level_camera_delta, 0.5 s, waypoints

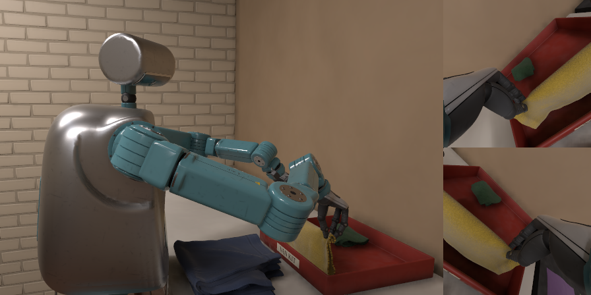R 317 388 1014, 0 100 -1, 95 0 32, 3, tips 16 29 124, 21 48 125, 4 47 126. L 244 389 1226, 0 100 0, -95 -1 -32, 3, tips 15 -29 124, 21 -47 125, 7 -46 125. Base. Camera 520, 0 14 99, 100 -1 0

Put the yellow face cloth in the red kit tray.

R546549515500500500497t503531488i498480490m501490494 L546550516500500500497t504469488i498520490m497509495 B500500500
